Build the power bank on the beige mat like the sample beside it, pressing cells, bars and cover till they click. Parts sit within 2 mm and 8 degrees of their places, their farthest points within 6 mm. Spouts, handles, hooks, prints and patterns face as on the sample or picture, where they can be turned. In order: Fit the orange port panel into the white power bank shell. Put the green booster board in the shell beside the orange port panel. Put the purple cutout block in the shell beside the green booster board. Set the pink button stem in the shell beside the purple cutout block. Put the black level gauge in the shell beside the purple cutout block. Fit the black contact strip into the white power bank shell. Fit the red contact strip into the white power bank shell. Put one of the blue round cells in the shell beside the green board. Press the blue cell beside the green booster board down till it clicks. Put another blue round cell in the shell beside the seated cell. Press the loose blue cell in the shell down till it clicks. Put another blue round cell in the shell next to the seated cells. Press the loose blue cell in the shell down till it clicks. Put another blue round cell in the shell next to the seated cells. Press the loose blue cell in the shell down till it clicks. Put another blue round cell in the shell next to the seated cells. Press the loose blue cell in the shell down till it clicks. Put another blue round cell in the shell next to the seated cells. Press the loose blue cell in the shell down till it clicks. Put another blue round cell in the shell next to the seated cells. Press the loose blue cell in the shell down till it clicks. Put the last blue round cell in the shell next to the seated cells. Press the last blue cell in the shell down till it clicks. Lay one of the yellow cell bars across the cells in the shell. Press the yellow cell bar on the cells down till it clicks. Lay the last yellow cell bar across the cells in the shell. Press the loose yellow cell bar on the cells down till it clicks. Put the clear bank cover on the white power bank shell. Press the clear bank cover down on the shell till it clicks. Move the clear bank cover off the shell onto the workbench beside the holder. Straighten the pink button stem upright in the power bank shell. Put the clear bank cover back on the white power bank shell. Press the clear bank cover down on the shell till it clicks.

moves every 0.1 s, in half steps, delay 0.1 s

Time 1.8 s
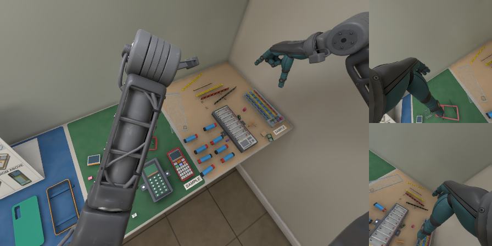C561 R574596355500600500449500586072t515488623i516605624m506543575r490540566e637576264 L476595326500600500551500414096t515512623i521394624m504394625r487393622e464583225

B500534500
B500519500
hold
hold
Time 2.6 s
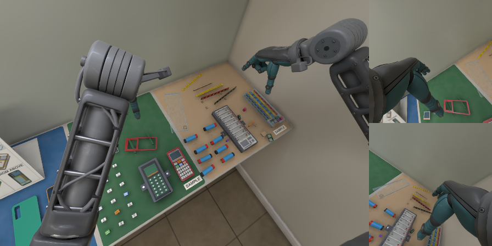C561 R566596350500600500449500586072t515488623i516605624m506543575r490540566e629576259 L468595321500600500551500414096t515512623i521394624m504394625r487393622e456583220

hold
R500504500 L500504500
R500512500e500512500 L500512500e500512500
R500526500e500528500 L500526500e500528500
R500540500e500540500 L500540500e500540500
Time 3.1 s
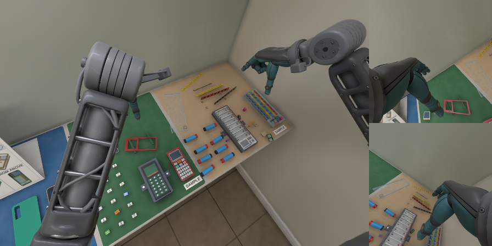C561 R566599350500600500449500586072t515488623i516605624m506543575r490540566e628579259 L468598321500600500551500414096t515512623i521394624m504394625r487393622e456586220

R500550500e499542497 L500550500e501544498
R500552500e500542496 L500552500e500544496
R501546498e499542497 L501546498e501542498
R500540500e500542500 L500542500e500542500
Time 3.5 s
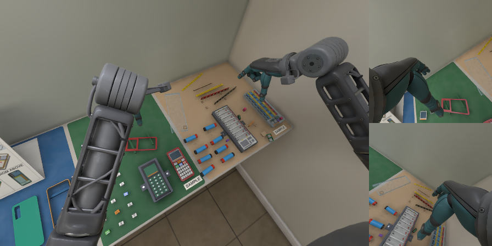C561 R566610350500600500449500586072t515488623i516605624m506543575r490540566e628588258 L468609321500600500551500414096t515512623i521394624m504394625r487393622e456595219

R500540500e500542500 L500540500e500542500
R500540500e500542500 L500540500e500542500
R500540500e500542500 L500540500e500542500
R500542500e500542500 L500542500e500542500
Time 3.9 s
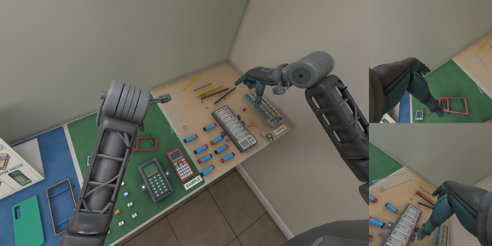C561 R566617350500600500449500586072t515488623i516605624m506543575r490540566e628597258 L468617321500600500551500414096t515512623i521394624m504394625r487393622e456604219

R500542500e500542500 L500542500e500542500
R500542500e502542501 L500540500e500542500
R500540500e502542501 L500540500e500542500
R500536500e501542503 L500536500e499540502
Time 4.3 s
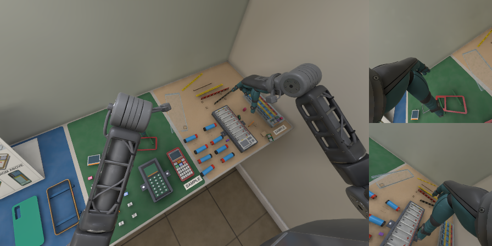C561 R566628350500600500449500586072t515488623i516605624m506543575r490540566e628606258 L468627321500600500551500414096t515512623i521394624m504394625r487393622e456613219

R500524500e500536504 L500524500e498536506
L500510500
hold
hold
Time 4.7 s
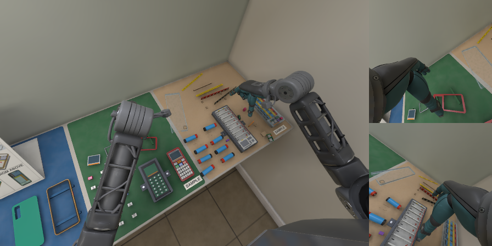C561 R566630350500600500449500586072t515488623i516605624m506543575r490540566e628610259 L468630321500600500551500414096t515512623i521394624m504394625r487393622e456618220

hold
hold
R506498500t500505501i500495501 L493500491e488500491
R513496499502498501500t500512501i500489501 L485500482e474498484
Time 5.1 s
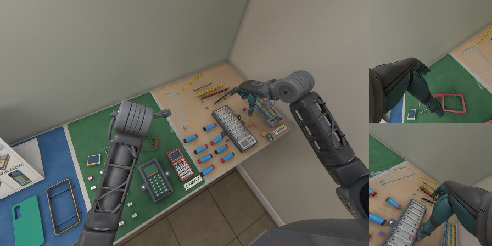C561 R567630350500600500449500586070t515489623i516604624m506543575r490540566e629610259 L467630321500600500551500414096t515512623i521394624m504394625r487393622e455618219

R521498495t500513501i500487501 L481500471e462496477
R526500495502498501500t500513500i500487500 L478500468
R530500494501498503500t500512500i500487500 L475500465e488506463
R536500494503498503500t500513500i500487500 L474502460e495508457
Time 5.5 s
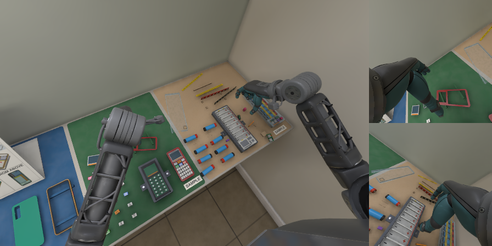C561 R572630349499600502447498585045t515505624i516587625m506543575r490540566e631608254 L462630314500600501551500414096t515512623i521394624m504394625r487393622e449618213

R539500493504498501500t500513500i500487500 L472502455
R539500493504498501500t500511500i500488500 L466500453
R536504494501498503500t500509500i500488500 L464500453
R538508495501496503500t500508500i500489500 L464502448
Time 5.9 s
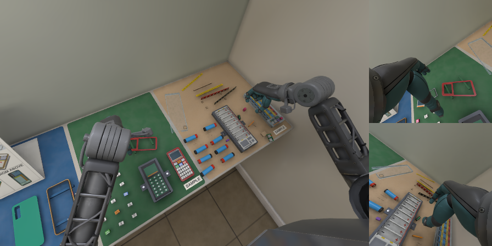C561 R580630348497600504446495584023t515519624i516571625m506543575r490540566e634606248 L456630304500600501551500414096t515512623i521394624m504394625r487393622e446618203

R536516494504496501500t500509500i500490500 L463502446
R530522494504498501500t500510500i500496500 L463500446
R524530494503498503500t500504500 L461500445
R520532497t500504499i500494499m500500498r500500498 L459500444
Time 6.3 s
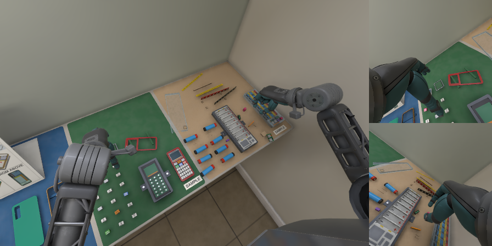C561 R586635347495600506444492583009t515529625i516563625m506543575r490540566e634604242 L447630293500600500551500414096t515512623i521394624m504394625r487393622e441617189

R518536496502498501500t500503500i500497500m500500499r500500499 L460500442
R516538497504496501500t500503499i500497499 L460500442
R511538498503496503500t500502500i500501500m500500501r500500501 L461500445
R509536499t500502499i500497499 L463500446
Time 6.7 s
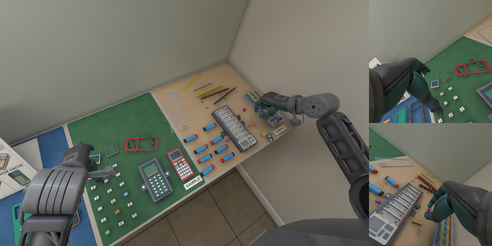C561 R590642346494599508442490581004t515532624i516559625m506543574r490540565e634603238 L439630281501600500551500414096t515512623i521394624m504394625r487393622e437612175

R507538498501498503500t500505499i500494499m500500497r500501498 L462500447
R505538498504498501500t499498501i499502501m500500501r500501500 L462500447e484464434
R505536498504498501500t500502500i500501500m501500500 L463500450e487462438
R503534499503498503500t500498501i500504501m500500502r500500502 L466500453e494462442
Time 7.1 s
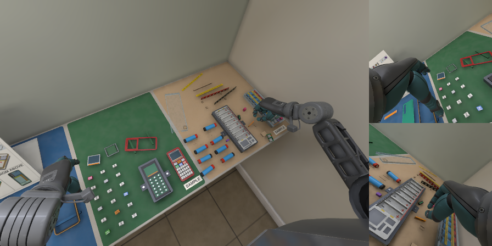C561 R591651346491599510441487580002t515534624i516559625m507543574r490541566e633604236 L430630268500600500551500414096t515512623i521394624m504394625r487393622e434605161

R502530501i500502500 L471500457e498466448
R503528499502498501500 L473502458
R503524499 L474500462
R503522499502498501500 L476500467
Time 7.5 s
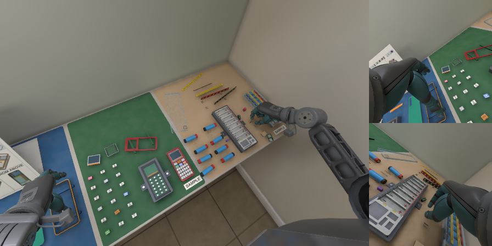C561 R591656346491599511440486579004t515533624i516560625m506543574r490541566e632604236 L425630261501600500551500414096t515512623i521394624m504394625r487393622e434598150

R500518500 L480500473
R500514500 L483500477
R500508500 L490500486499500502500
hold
